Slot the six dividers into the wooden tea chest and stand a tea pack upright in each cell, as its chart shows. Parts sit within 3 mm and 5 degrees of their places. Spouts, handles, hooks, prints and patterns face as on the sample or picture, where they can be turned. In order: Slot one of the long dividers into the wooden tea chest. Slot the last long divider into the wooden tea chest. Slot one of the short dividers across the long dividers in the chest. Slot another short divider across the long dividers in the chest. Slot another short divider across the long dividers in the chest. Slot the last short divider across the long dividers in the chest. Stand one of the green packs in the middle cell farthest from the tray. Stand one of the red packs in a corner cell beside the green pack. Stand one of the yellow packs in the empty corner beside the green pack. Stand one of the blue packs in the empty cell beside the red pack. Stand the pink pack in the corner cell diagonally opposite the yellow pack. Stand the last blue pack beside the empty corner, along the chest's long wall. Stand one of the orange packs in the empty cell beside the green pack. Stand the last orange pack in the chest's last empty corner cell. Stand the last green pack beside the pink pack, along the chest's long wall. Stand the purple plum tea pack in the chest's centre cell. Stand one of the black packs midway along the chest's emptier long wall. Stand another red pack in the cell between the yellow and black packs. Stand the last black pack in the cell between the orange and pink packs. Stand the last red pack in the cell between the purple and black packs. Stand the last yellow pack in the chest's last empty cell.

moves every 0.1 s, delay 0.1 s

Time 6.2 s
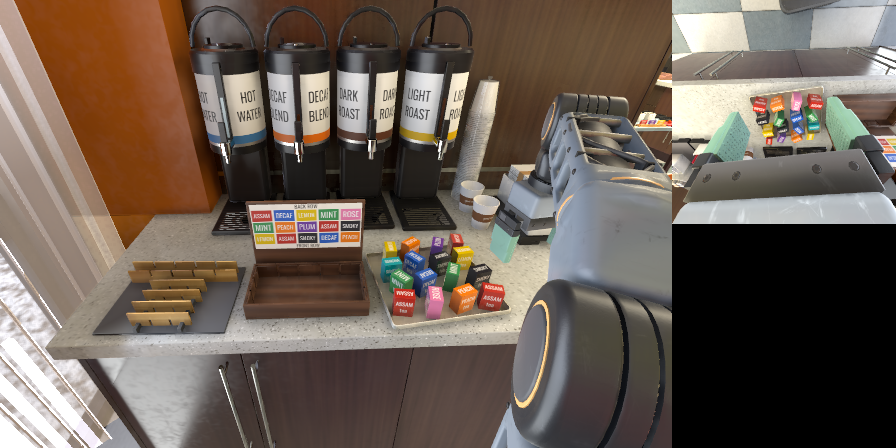C533 R578580350500600500402500481094e541544275 E489533

hold
B502500504
B506500515
B513500531
R499500501 B520501546
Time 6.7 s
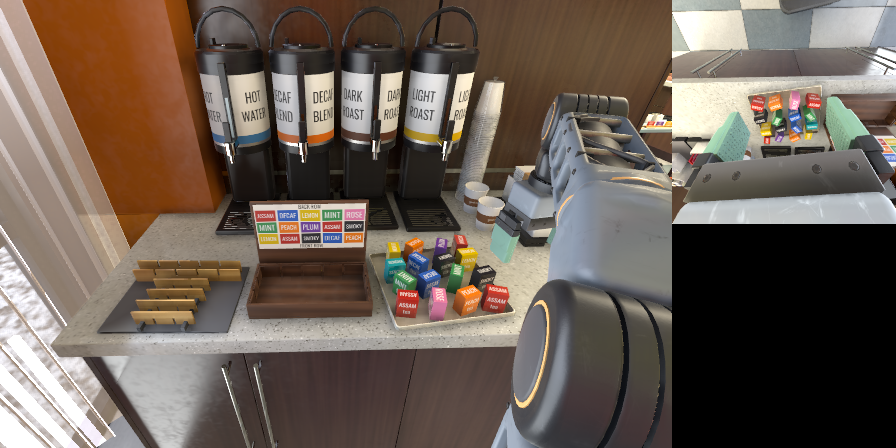C533 R578580350500600500402500481094e541544275 E489533

B525501558
R499500501 B529502567
R499500500 B531502573
B533502576
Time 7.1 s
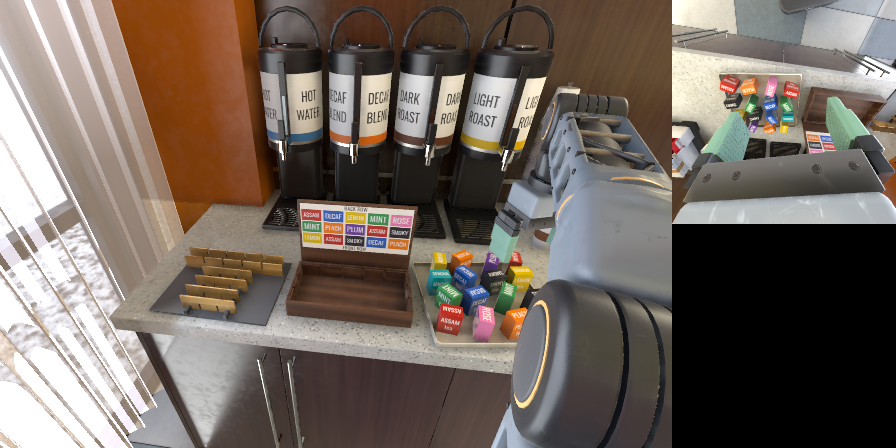C533 R578580350500600500402500481094e541544275 E489533

B533502576
B532502573
B529502566
B525502556
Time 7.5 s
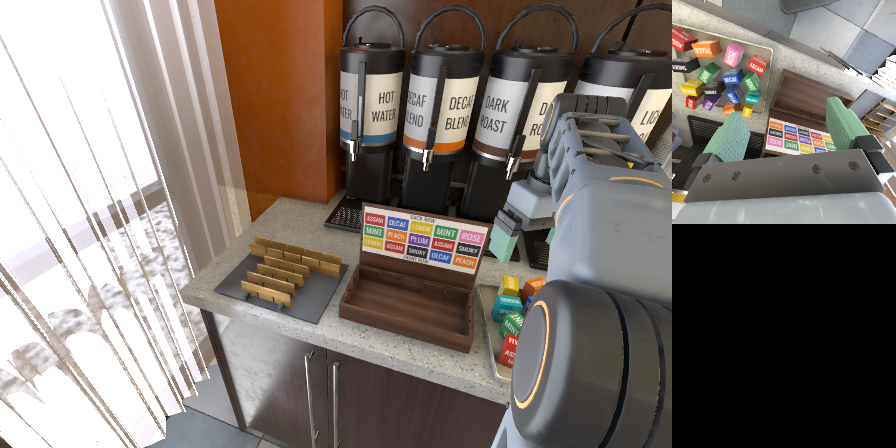C533 R578580350500600500402500481094e541544274 E489533

B519501543
B512501527
B506501512
R502500499 B503501499
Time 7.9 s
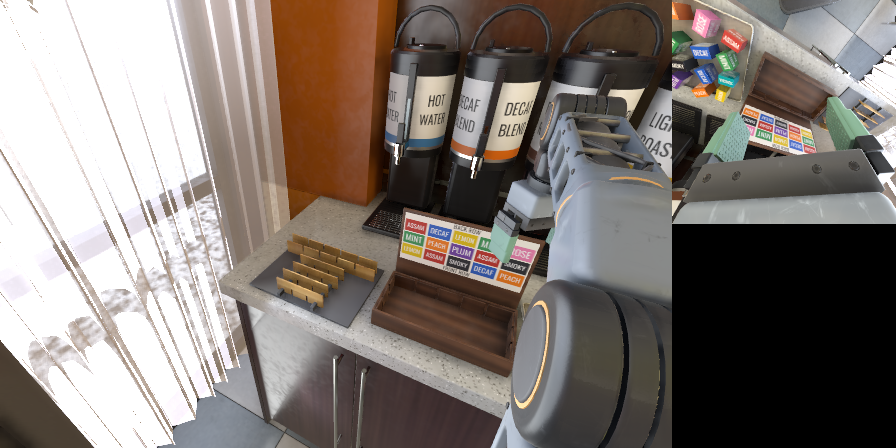C533 R578580350500600500402500481094e541544275 E489533

B504500484
B508500470
B513500457
B516500446
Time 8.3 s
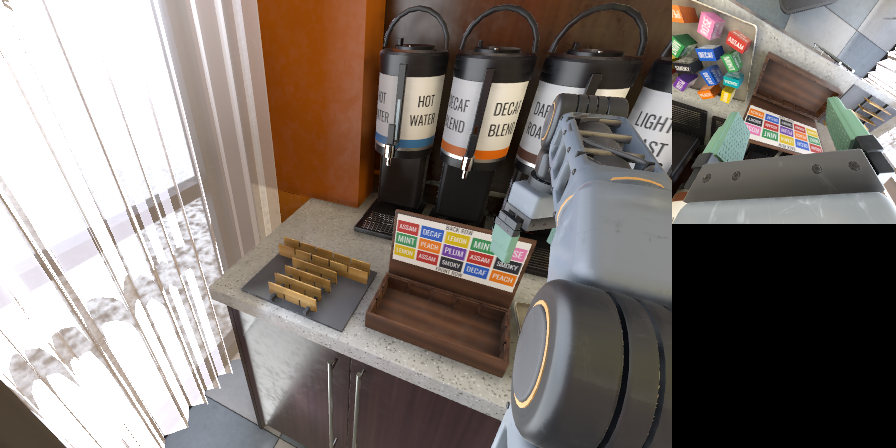C533 R578580350500600500402500481094e541544274 E489533

R501500500 B519499436
B521499427
B523499422
B524499419
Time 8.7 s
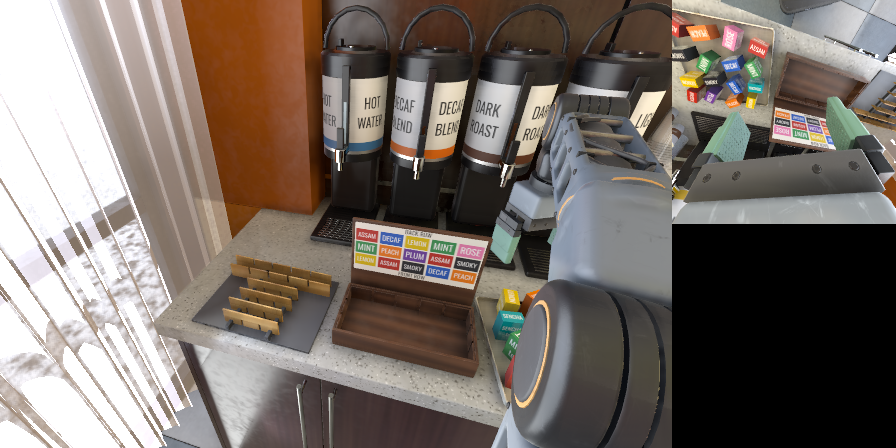C533 R578580350500600500402500481094e542544274 E489533

B525498416
B525498416
R501500500 B524498421
B522499429
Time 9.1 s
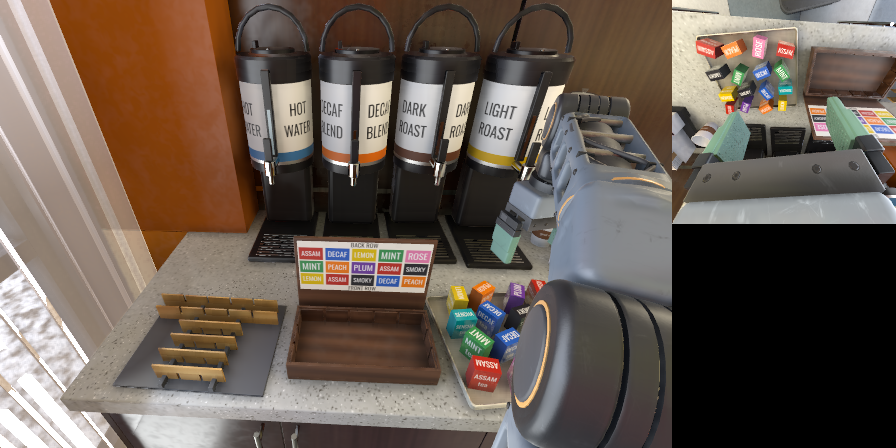C533 R578580350500600500402500481094e542544275 E489533

B519499436
B516499445
B513499457
R499500500 B509500471
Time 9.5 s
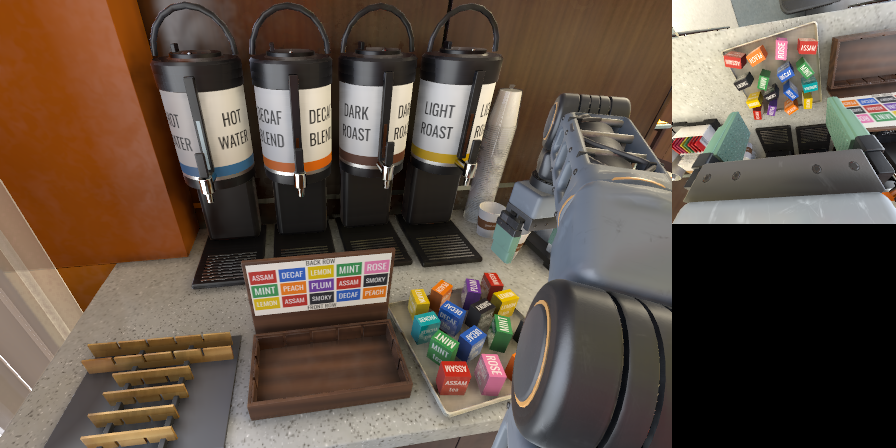C533 R578580350500600500402500481094e541544275 E489533

B505500485
R499499500
R499499500
hold
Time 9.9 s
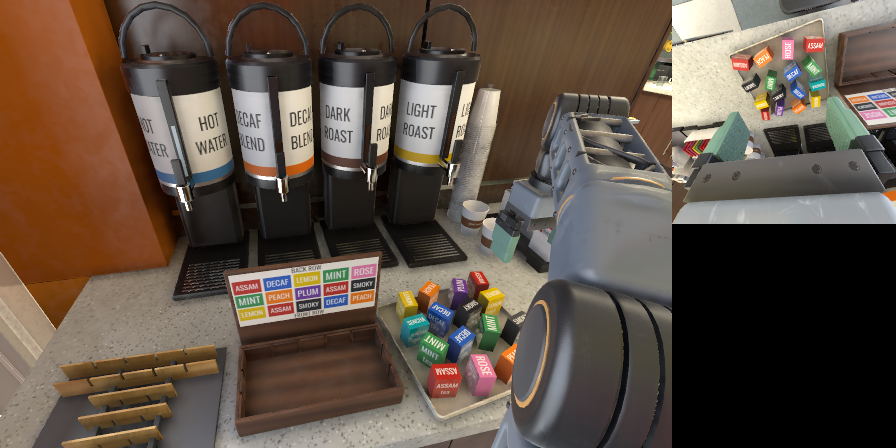C533 R578580350500600500402500481094e542544275 E489533

hold
hold
hold
R500495500e500495500
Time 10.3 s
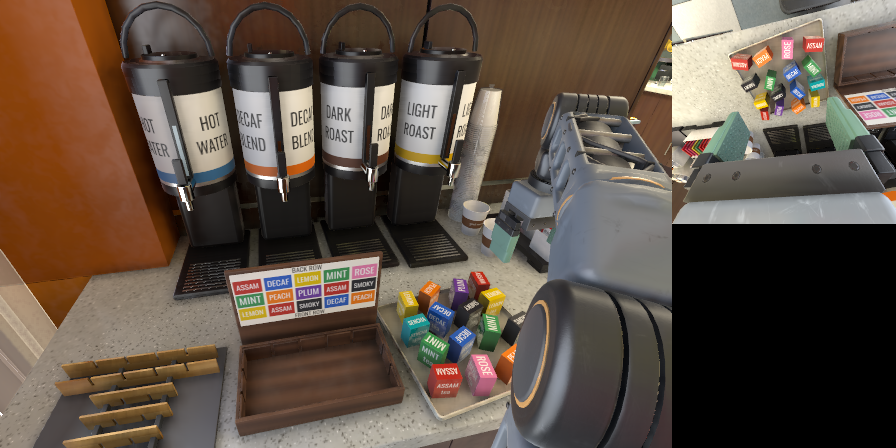C533 R578580350500600500402500481094e541544275 E489533

R500489500e500489500
R500486500e500486500
R500490500e500489500
hold
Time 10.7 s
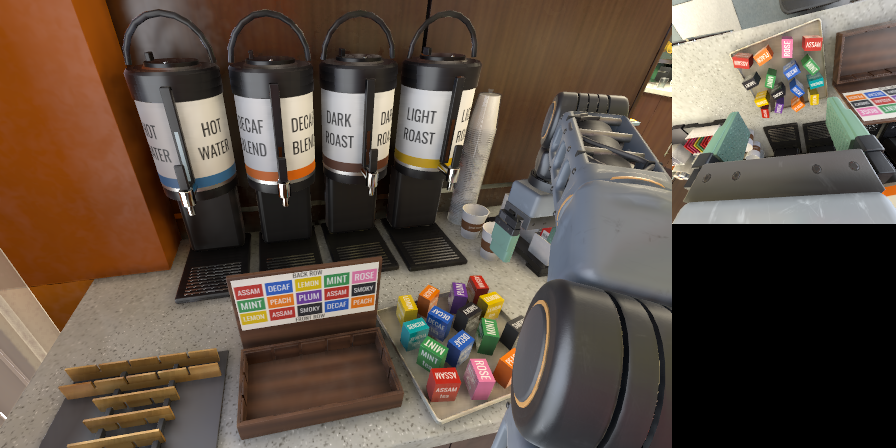C533 R578580350500600500402500481094e541545275 E489533

hold
hold
hold
R501500500 E501501
E506516
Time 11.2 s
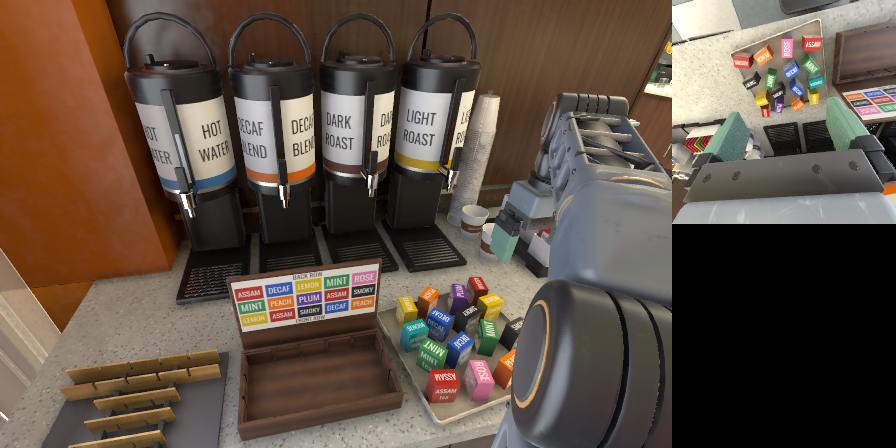C533 R578580350500600500402500481094e542544275 E489533

E515543
E524569
E528578
E522563
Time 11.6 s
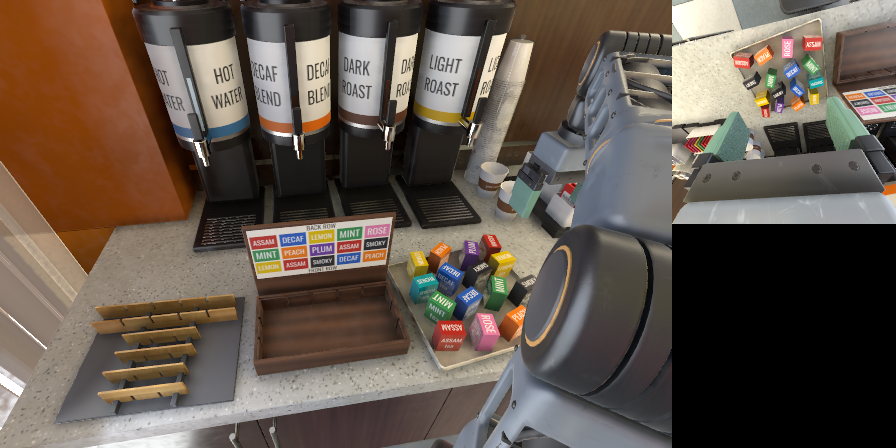C546 R588575346500600500401500489094e545539273 E493546

hold
hold
hold
hold
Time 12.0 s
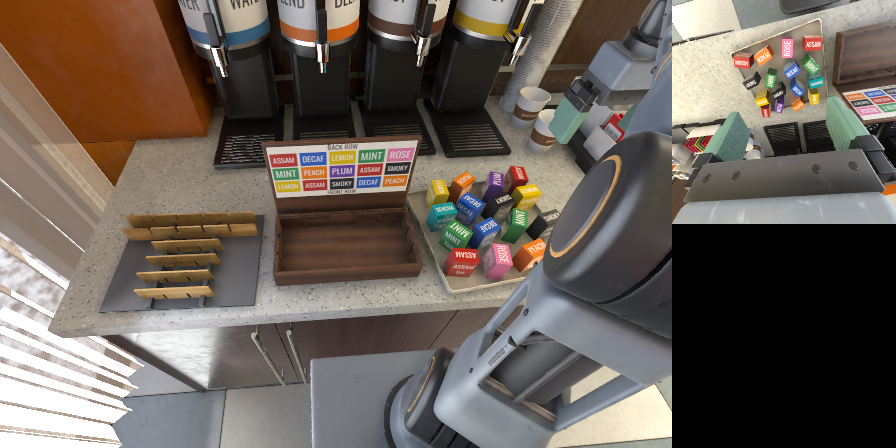C553 R593572343500600500400500493094e547537273 E496553

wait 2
R498500500500500500460
R493502501500500500460
R485505501500500500460
R470510502500499500460
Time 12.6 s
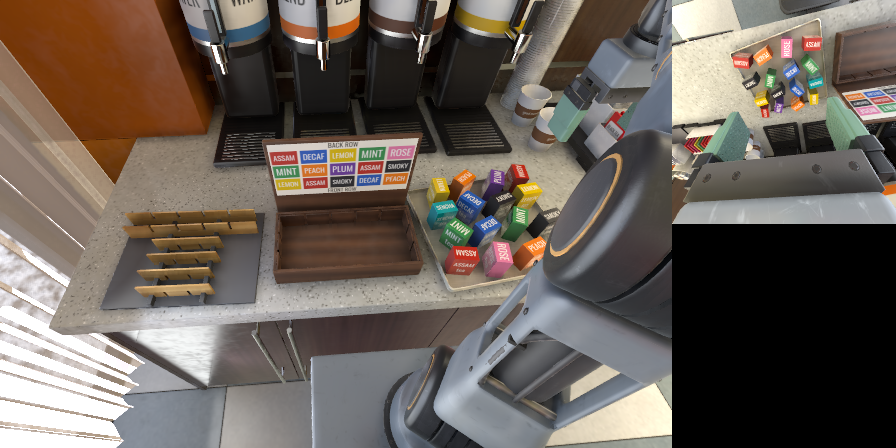C553 R591572343500600500400500493086e546537272 E496553

R456514503500497500460
R445517505500493501460
R440519505500491502460
R437520504500488502466
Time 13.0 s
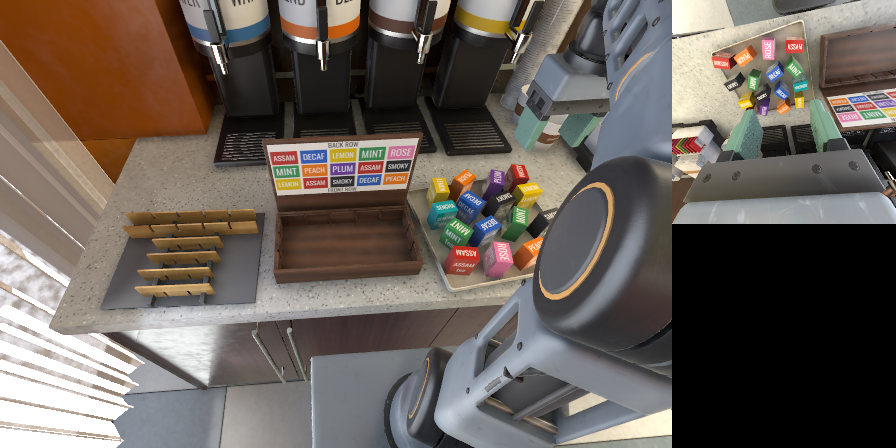C553 R572579345500600500401500487050e541536265 E496553

R436521504500485502500
R436520504500483502500
R437520504500482503500
R436520503501481503500
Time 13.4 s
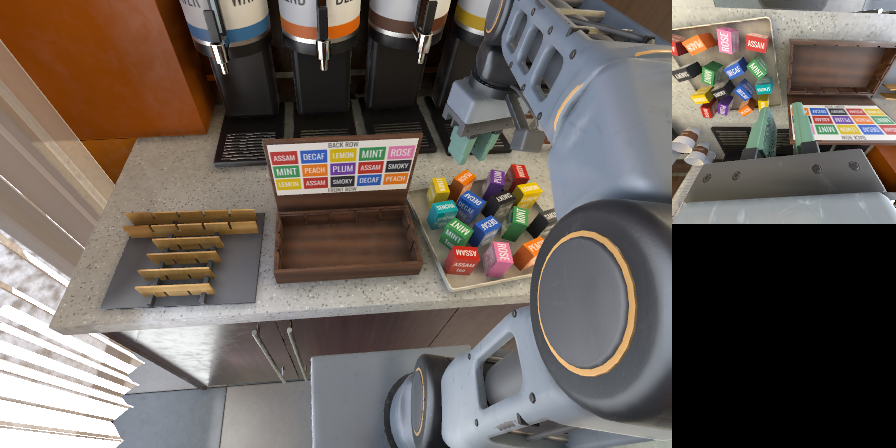C553 R546587347498600500406498466020e541536262 E496553

R436520503501482503500
R435520504501482503500
R435521505501481503500
R436520505501481503500
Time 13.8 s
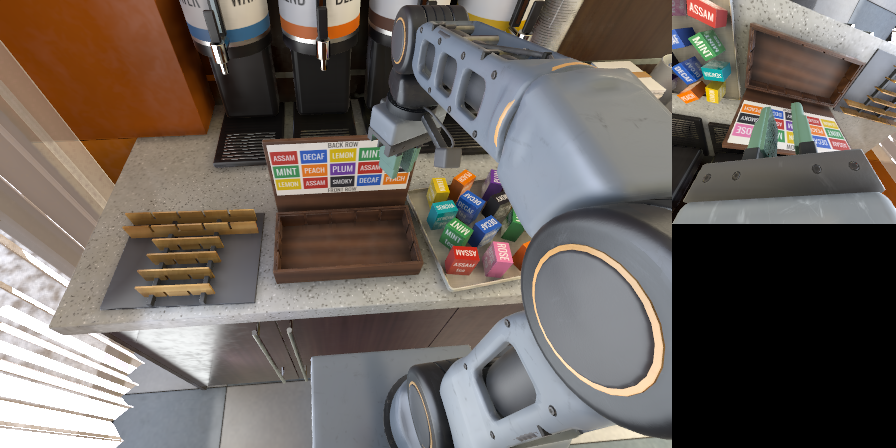C553 R519595348495600500418495443020e540536266 E496553

R435520504501481503500
R435520505501482503500
R436520505502482503500
R436521506502481503500
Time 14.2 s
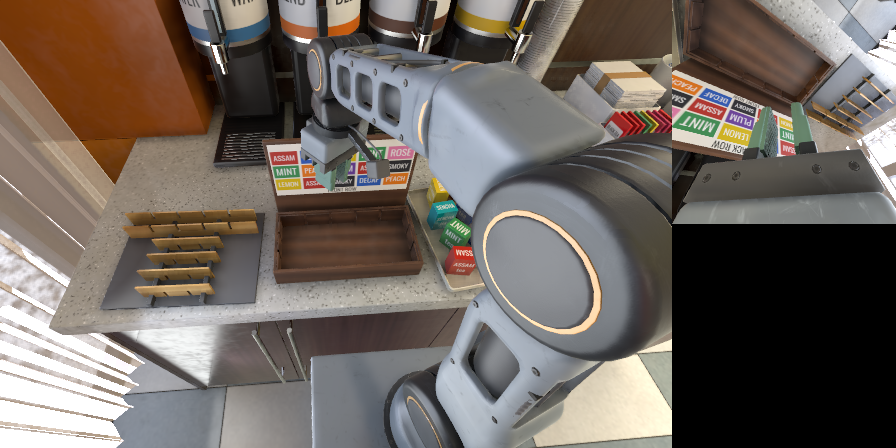C553 R489605350491600499438494422020e533537277 E496553

R435521506502480503500
R435521507502481503500
R435521508502481503500
R436522508503480503500
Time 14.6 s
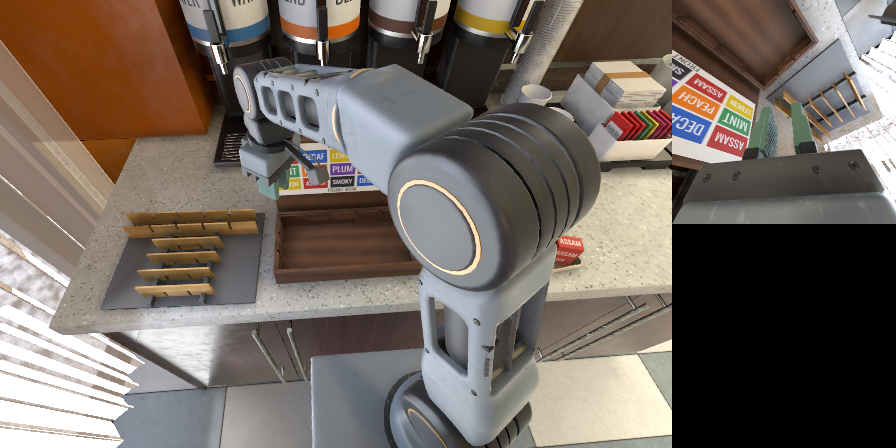C553 R463613352488599499462495408020e520543288 E496553

R437523509503480503500
R437523510503480503500
R438523512503481503500
R439526513503483503500
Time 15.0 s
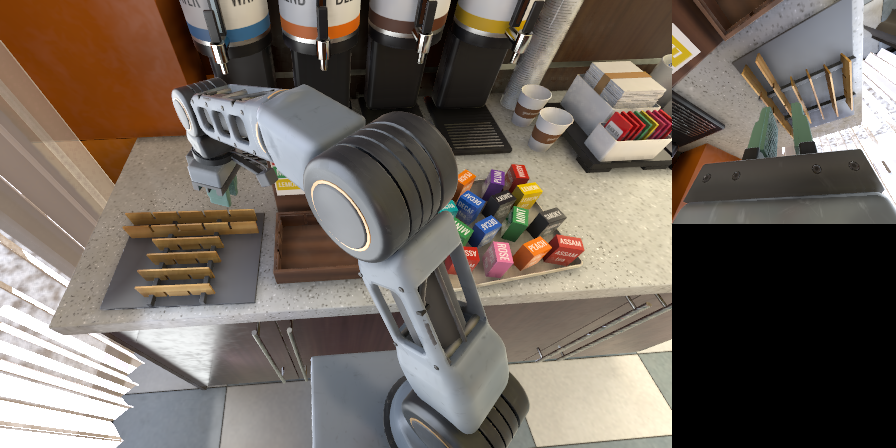C553 R440622355486599499486497401020e504555299 E496553

R443530513502487503500
R454537512501491502500
R469541509501494501500
R484535505501497501500
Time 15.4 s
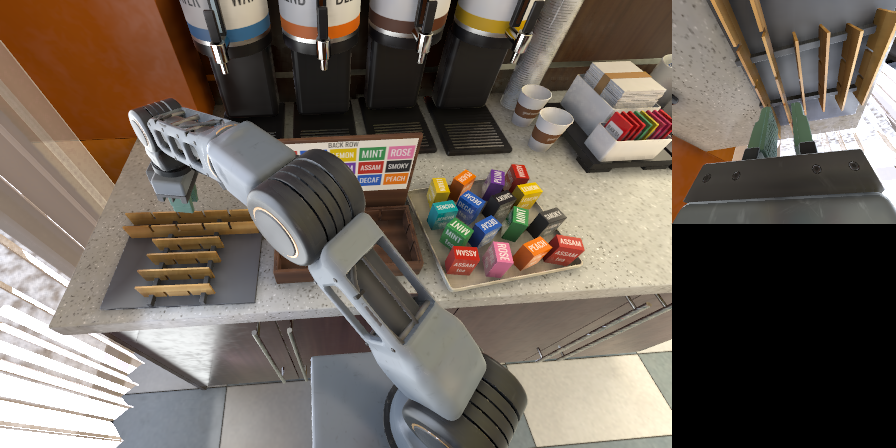C553 R419635360484599499503499400020e490573306 E496553

R494523503
R499511502
hold
hold
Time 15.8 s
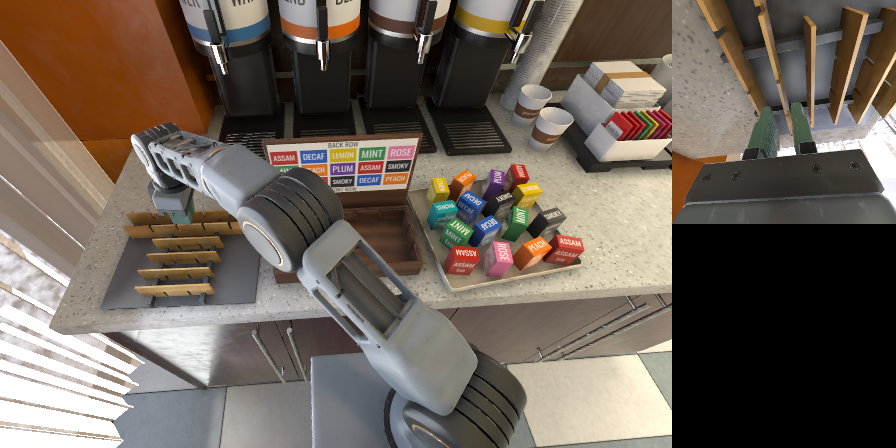C553 R416643360483599499505500400020e488577307 E496553

hold
R498507501
R496515500
R496522500
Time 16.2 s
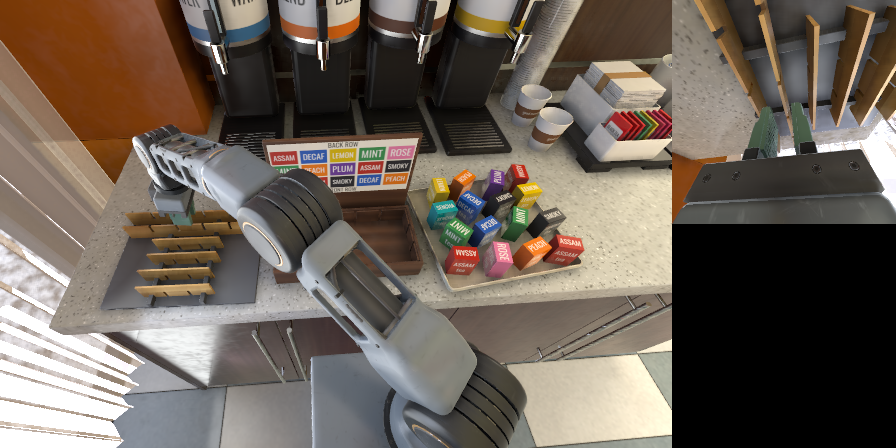C553 R415646361483599499505500400020e487578308 E496553

R497523499500500500480
R498522500
R499517500
R500510500
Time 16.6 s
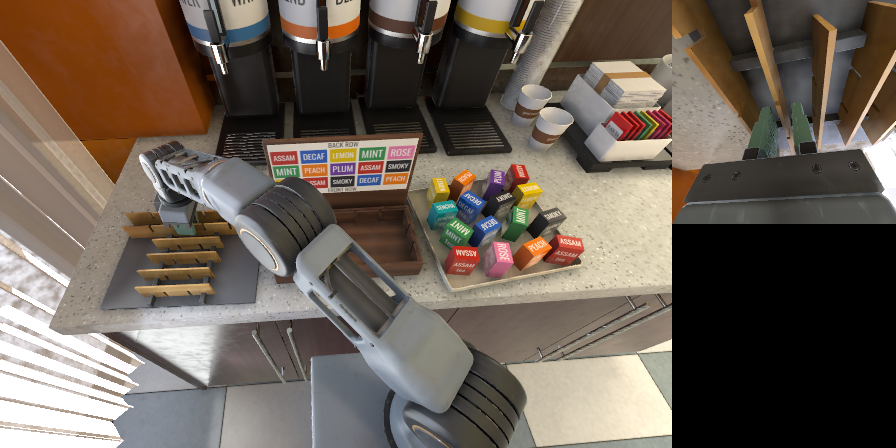C553 R414655361483599499505500400020e486582309 E496553

hold
hold
hold
hold
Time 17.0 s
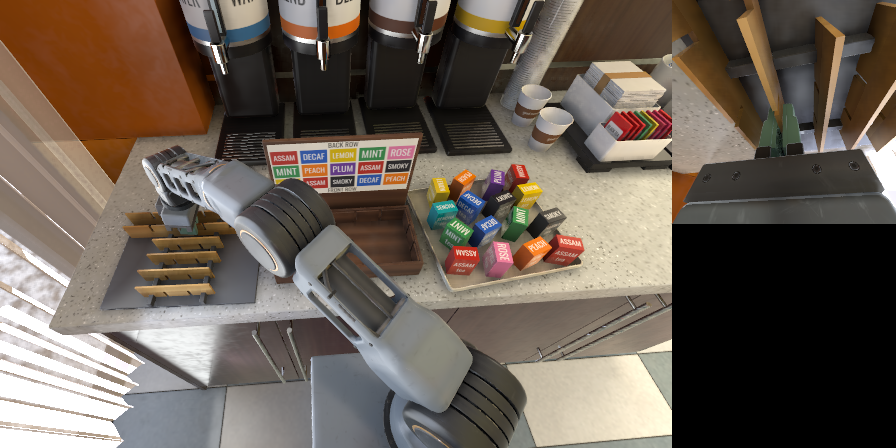C553 R414656361483599499505500400003e486583309 E496553

hold
R500494500
R500486500
R500477499
R501470498
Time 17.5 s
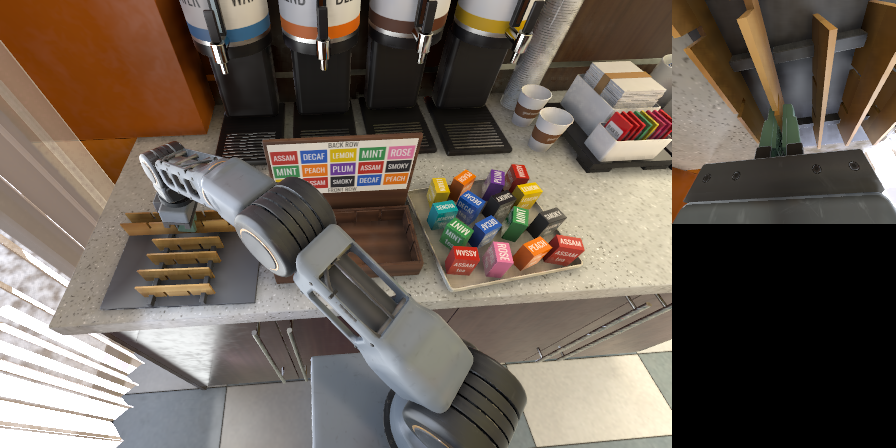C553 R414649360483599499505500400003e486581308 E496553

R501461493
R501458488
R501466488
R501479491
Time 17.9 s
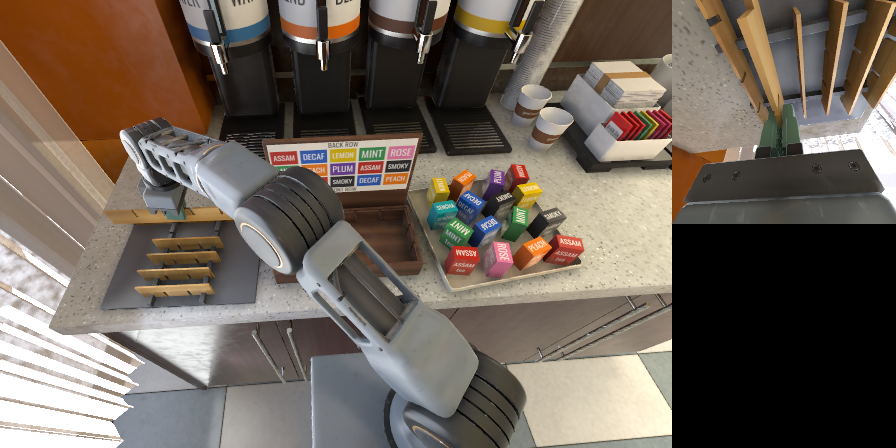C553 R415636357483599499505500400003e489573305 E496553

R500490496
hold
hold
hold
R506498500
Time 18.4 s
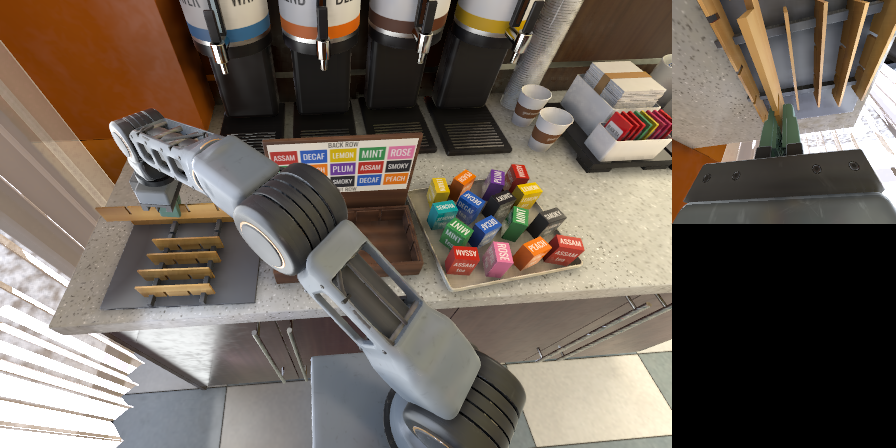C553 R415633355483599499505500400003e489572304 E496553

R514496500
R529496501
R543497502
R556498502
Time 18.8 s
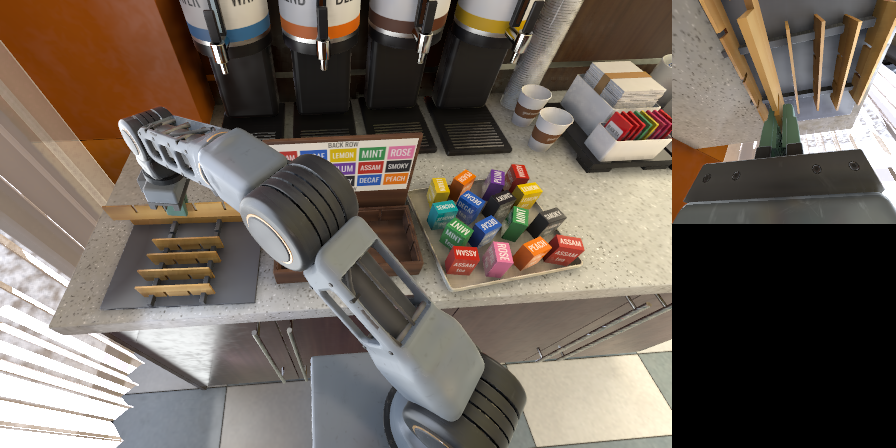C553 R426632356483598499505500400003e497563302 E496553

R564499502500499499500
R566500502
R567500503
R566500503500499498500
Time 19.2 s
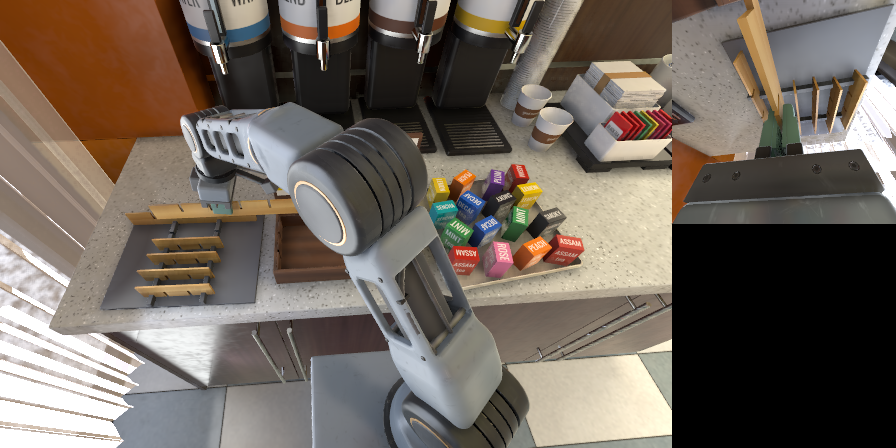C553 R449632357483599499505500400003e512550297 E496553

R567500503
R568500502
R567500502
R567502503500499498500
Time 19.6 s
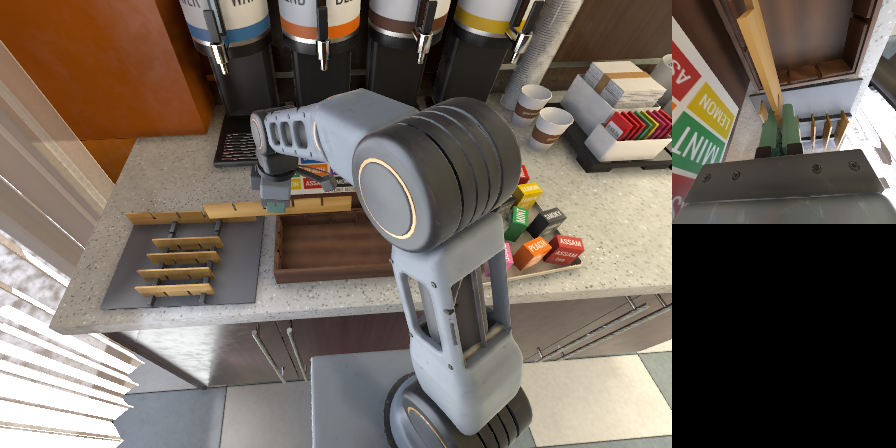C553 R477632358484599499506500400003e525543292 E496553

R564506503
R555515503
R542522502
R524524502
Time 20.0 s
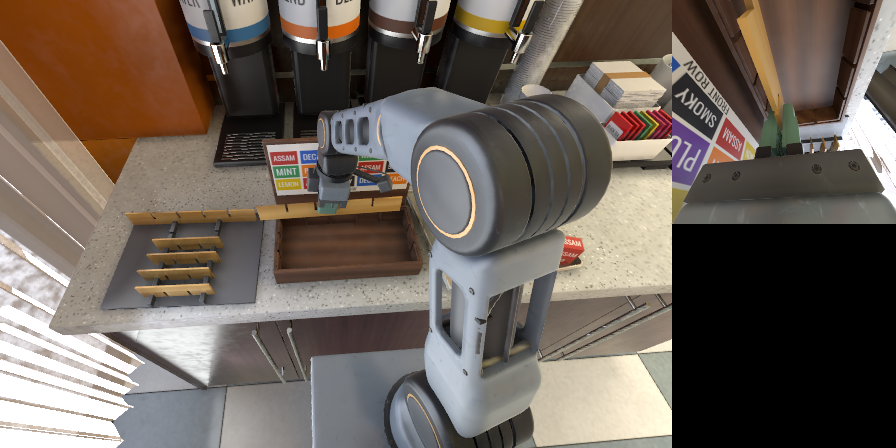C553 R503637359485599499507500400003e532542291 E496553

R509519501
R502510501
hold
hold
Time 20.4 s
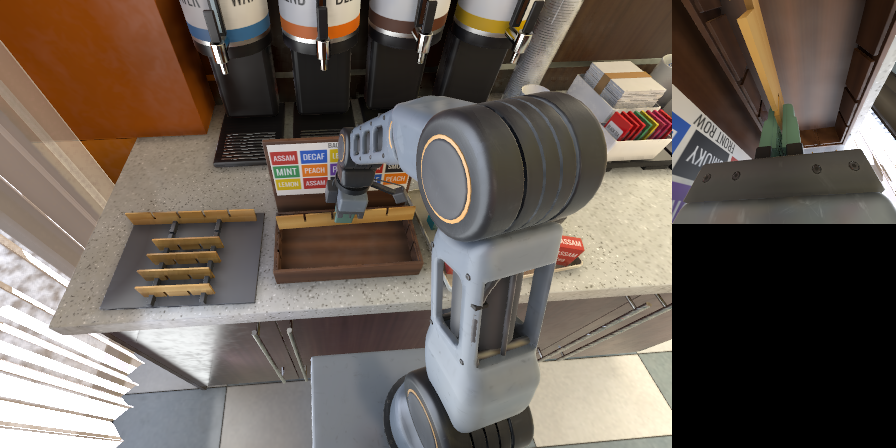C553 R505642359486599499507500400003e532543293 E496553

R500500500
hold
R499502498
R499503497
R499504497
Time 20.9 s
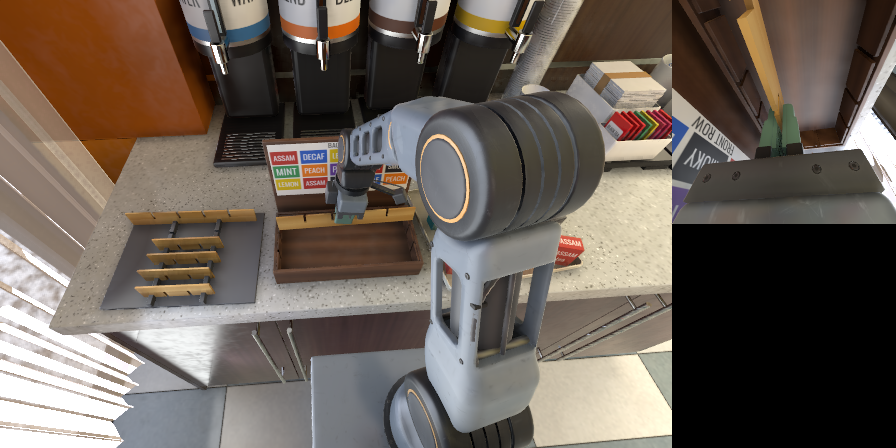C553 R505643358486599499507500400003e532543293 E496553

R500505499
R500505500
R499504500
R499502500
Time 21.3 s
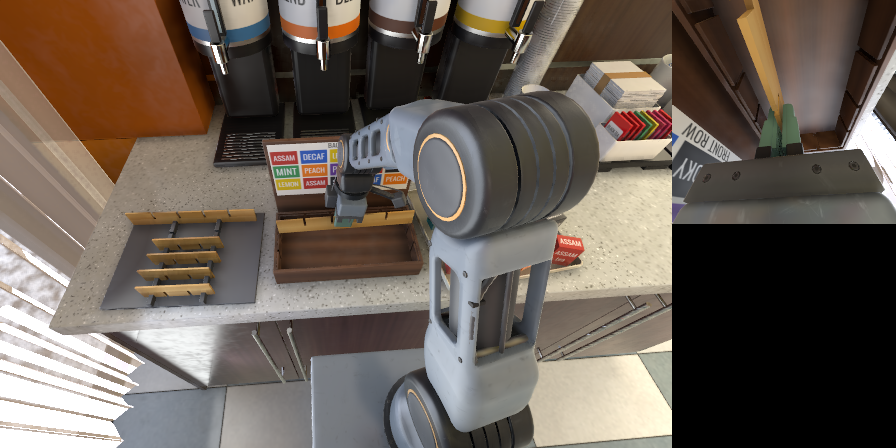C553 R505645358486599499507500400003e531543294 E496553

R499502500
R500504500
R500506499
R500505499
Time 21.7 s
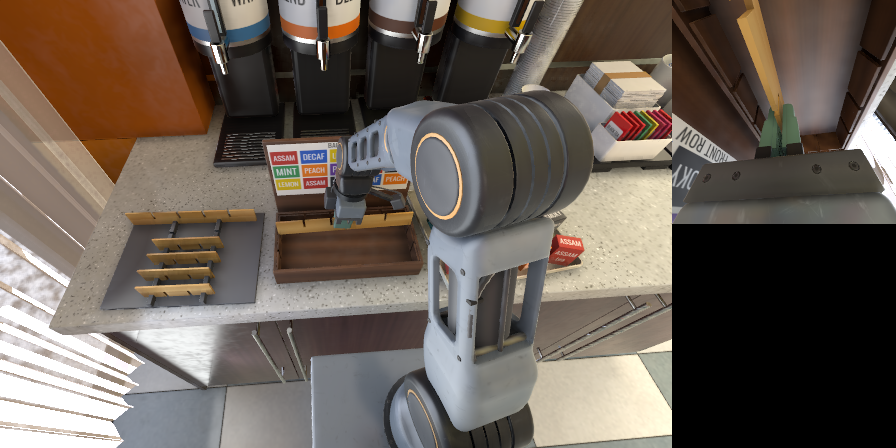C553 R505647358486599499507500400003e531543295 E496553

R500503499
R500503500
R500503501
hold
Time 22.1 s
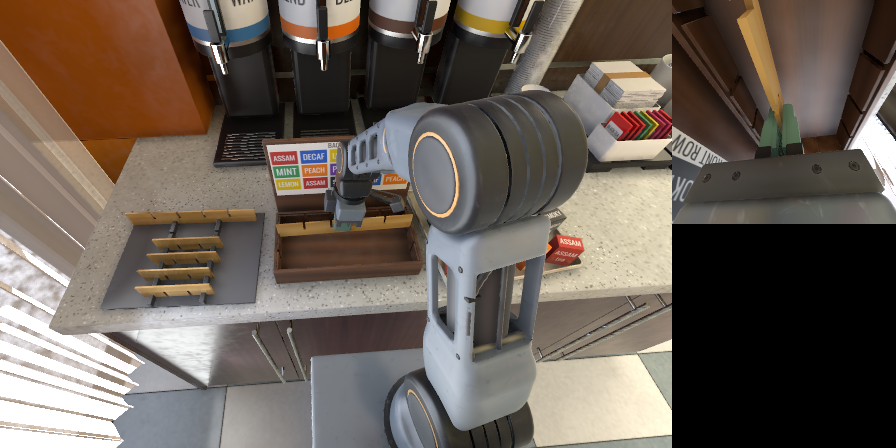C553 R505648358486599499507500400003e531544296 E496553

hold
hold
R500504501501500502500
R499510502
R499515502500501502500
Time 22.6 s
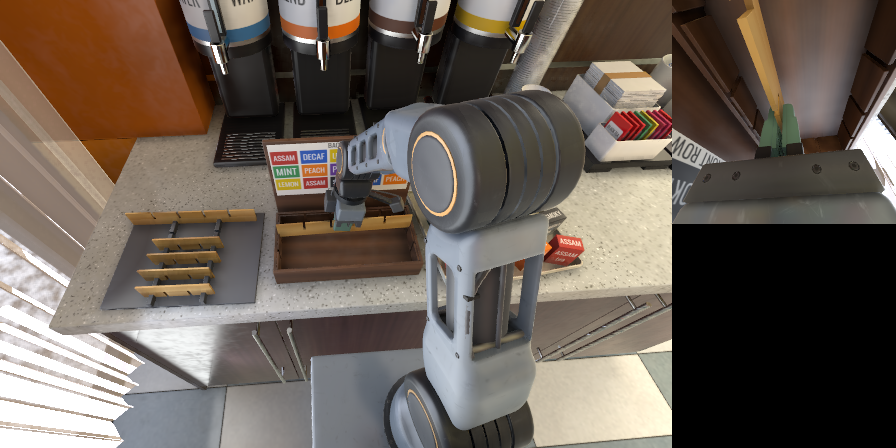C553 R505650358484599500507501400003e531544297 E496553

R499516502
R500515502
R500512501
R500507501
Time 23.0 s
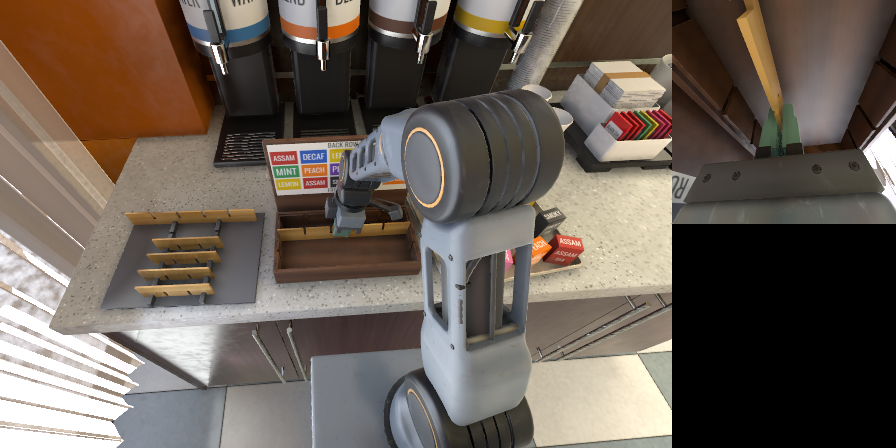C553 R504656358483599499507500400003e530546301 E496553

hold
hold
R500504501500500500511
hold
hold
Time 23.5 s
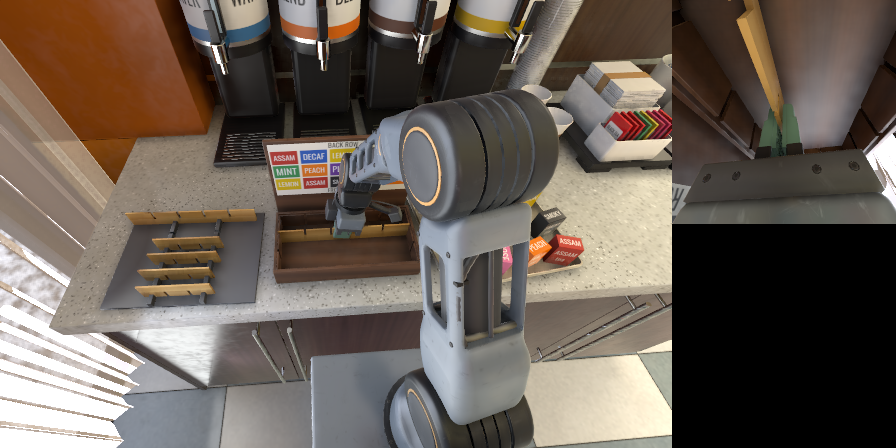C553 R504656358483599499507501400003e530547301 E496553

hold
R500500500
hold
R500496500
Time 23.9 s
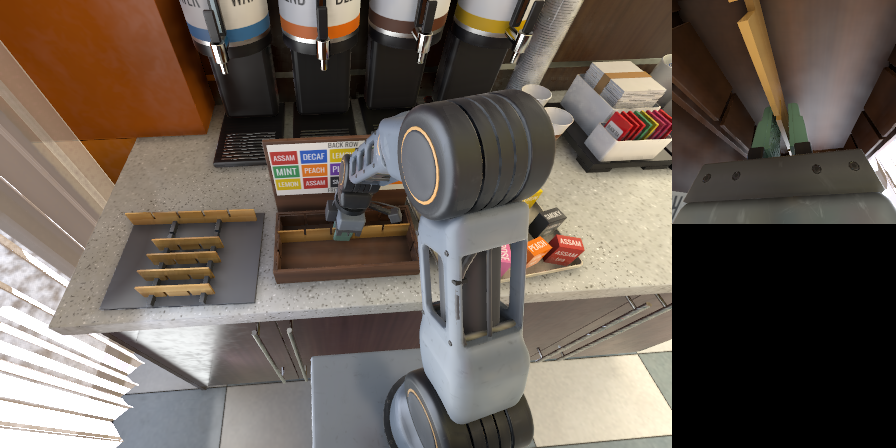C553 R504657358483599500507501400014e530547301 E496553

R500490500
R499481500500500500506
R496473501
R486472500500500499500
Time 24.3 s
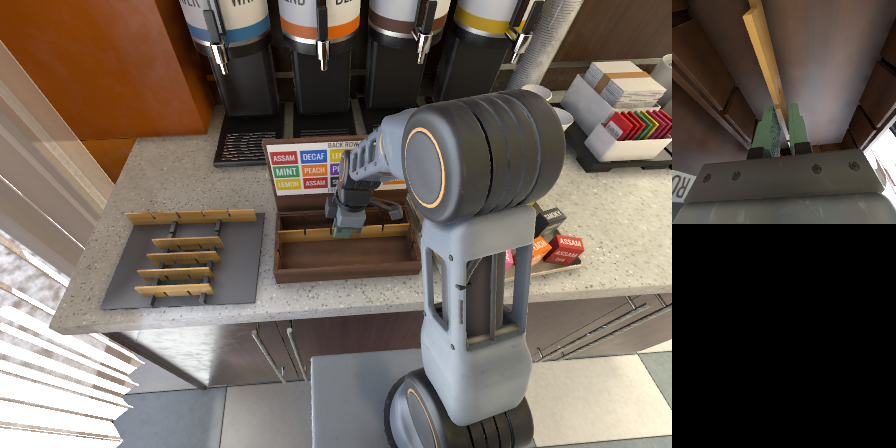C553 R504651358483599500507501400014e530545297 E496553

R471476500
R456484497500500498500
R445491493500501497500
R440496489500501496500
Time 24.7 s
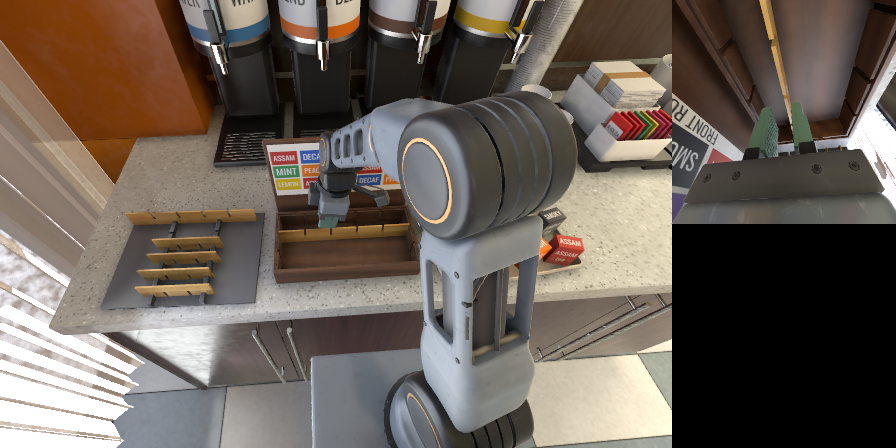C553 R490643358485599500507501400020e525544295 E496553

R439499487500500496500
R439500486500500497500
R438500487500500497500
R438500492500501497500
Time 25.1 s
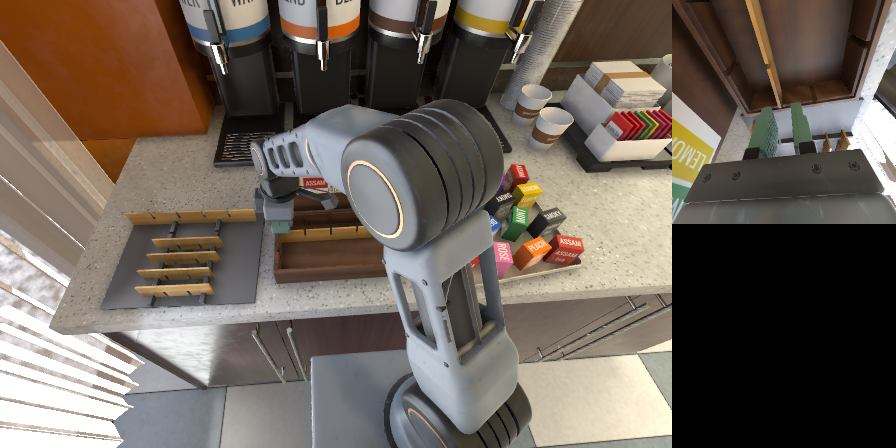C553 R465642352491600500506500400020e513549296 E496553

R439500499500501496500
R443501511500500496500
R450501525500500496500
R462503536
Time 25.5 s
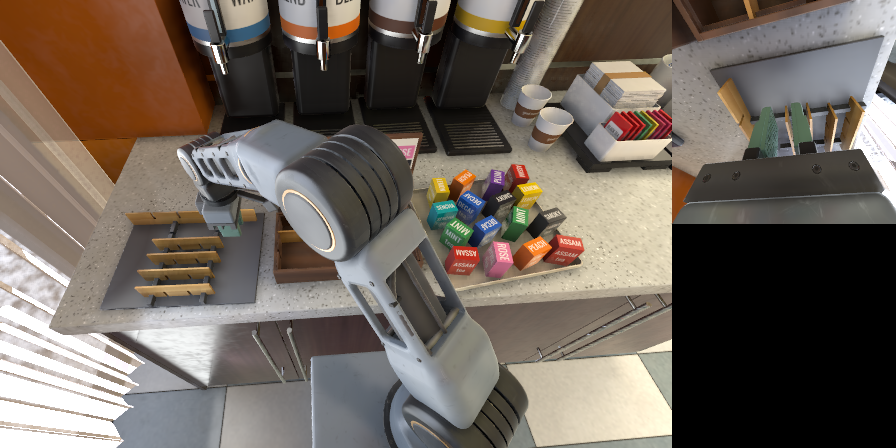C553 R440642354497600500505500400020e498562302 E496553

R474505543500500499500
R486508538500500499500
R494510527
R499508514
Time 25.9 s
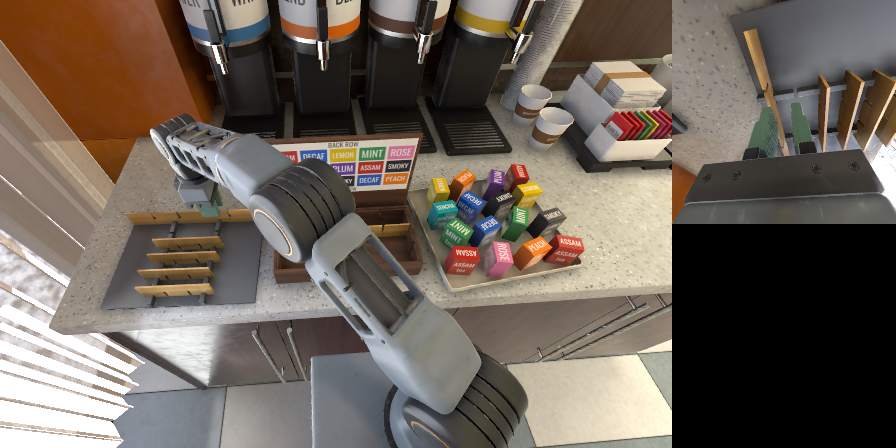C553 R430645369500600499505499400020e490580312 E496553

R501503506
hold
hold
hold
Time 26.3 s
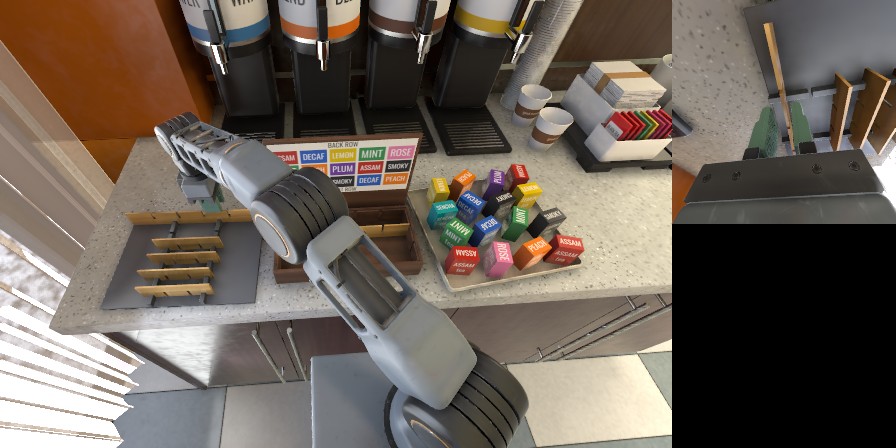C553 R430646371500600500505500400020e490581313 E496553

R497506500
R494513500500501500500
R494520500
R497521500500501501480
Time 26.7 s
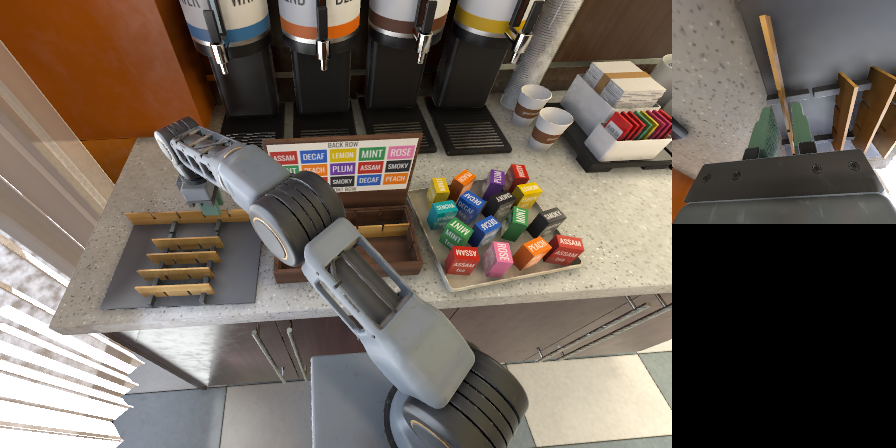C553 R428650371500600500504500400020e489584313 E496553

R499520500
R500515500
R500509500
hold
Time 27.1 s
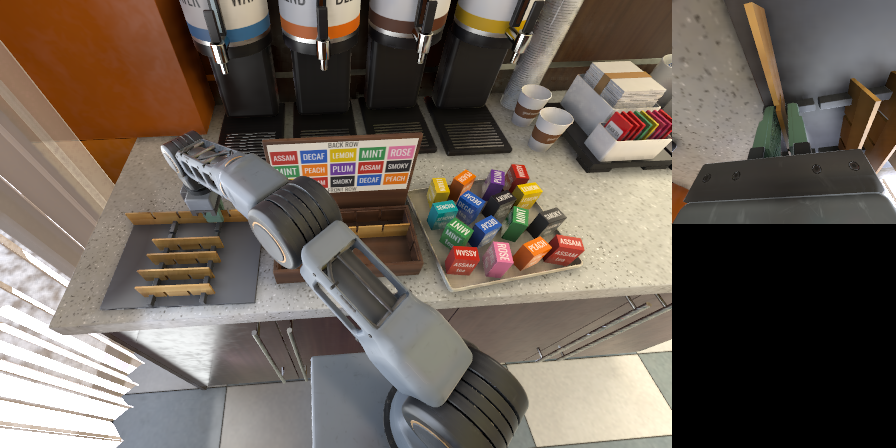C553 R428657371499600500504500400004e488587314 E496553

hold
hold
hold
R500494500
R500487500
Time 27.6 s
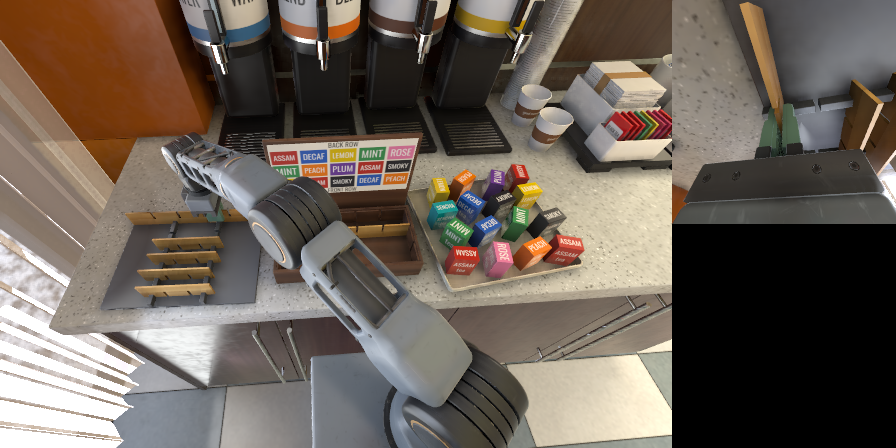C553 R428656371499600500504500400003e488586314 E496553

R500477499
R500470498
R501461493
R501458489
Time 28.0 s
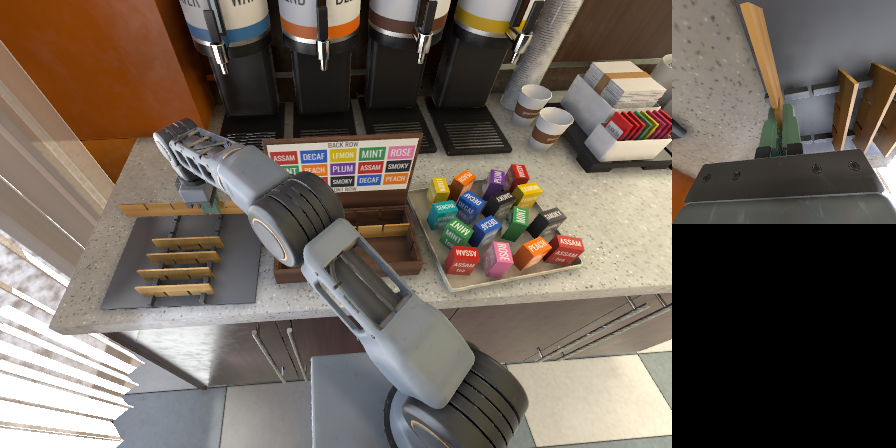C553 R428645370499600500504500400003e489581312 E496553

R501465488
R500478491
R500490495
hold
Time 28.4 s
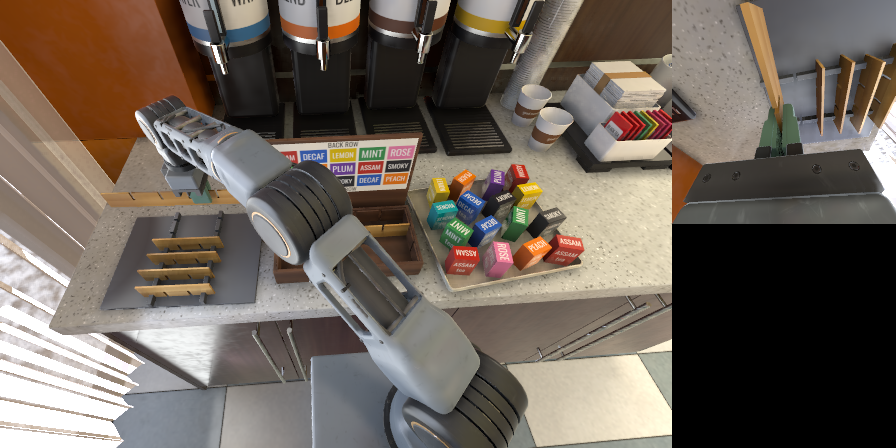C553 R428634366499600500504500400003e491575309 E496553

hold
hold
hold
R505498497
R513496493
